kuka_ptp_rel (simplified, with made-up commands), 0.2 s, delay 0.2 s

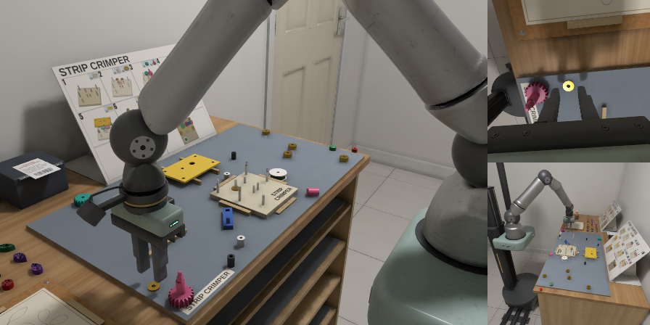R joints -21 38 22 105 -21 40 -35, 442 315 48, 0 0 -100, 100 0 0, 27. Torso joints 496. Base. Camera 23 670 486, 51 -74 -43, -82 -57 1

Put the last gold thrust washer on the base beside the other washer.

PTP_REL {A1 -0.41, A2 1.08, A3 -0.57, A4 0.14, A5 -0.52, A6 -1.22, A7 0.42}
